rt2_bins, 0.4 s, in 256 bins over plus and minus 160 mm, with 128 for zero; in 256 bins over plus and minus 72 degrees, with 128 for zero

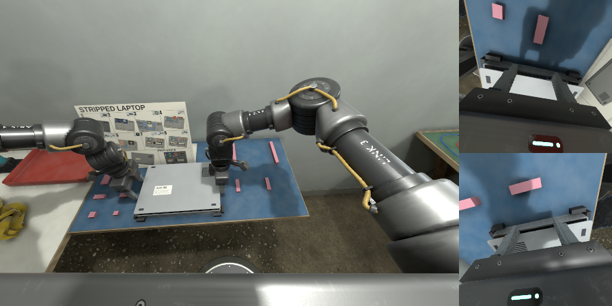R 458 32 54, -1 2 -100, -100 -7 0, 70. L 432 371 54, 1 -3 -100, 100 7 1, 70. Base. Head 0 50. Camera 128 0 640, 64 0 -77, 0 -100 0

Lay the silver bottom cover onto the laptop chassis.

0 127 128 124 129 129 127 93 127 128 123 128 128 128 93 128 128 128 128 128
